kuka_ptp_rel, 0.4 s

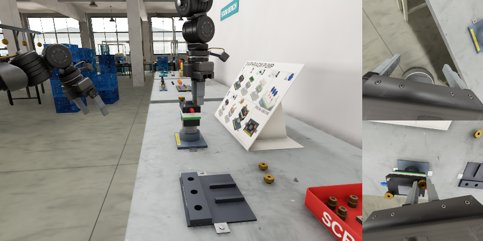R joints 95 11 -135 79 -47 12 -168, 580 -176 156, 0 0 -100, -52 -85 0, 20. L joints -6 2 -16 121 0 -90 16, 426 157 111, 40 -11 -91, -3 -99 11, 110. Torso joints 911. Base. Camera -7 -512 298, 79 54 -29, 56 -83 -2

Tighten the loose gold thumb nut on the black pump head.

R: PTP_REL {A1 -3.99, A2 2.64, A3 9.84, A4 -2.03, A5 -9.04, A6 -4.14, A7 39.08}
R: GRIP(0.0)
L: PTP_REL {A1 -0.07, A2 -0.02, A3 0.05, A4 0.06, A5 0.01, A6 0.02, A7 -0.07}
